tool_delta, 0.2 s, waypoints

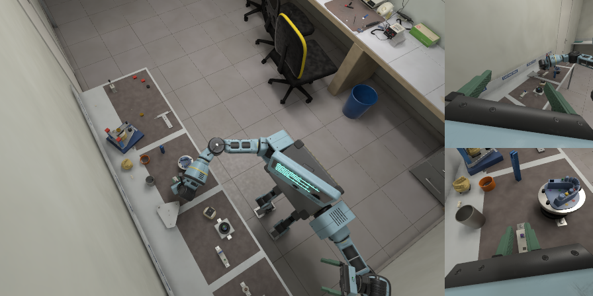R -212 1612 609, -41 65 64, 84 0 54, 24. L 475 1240 62, -96 7 26, 27 33 91, 110. Base. Camera 2513, 4 89 46, 100 -4 0

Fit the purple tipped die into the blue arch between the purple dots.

R490500509499500501501 L500500500 B500500500
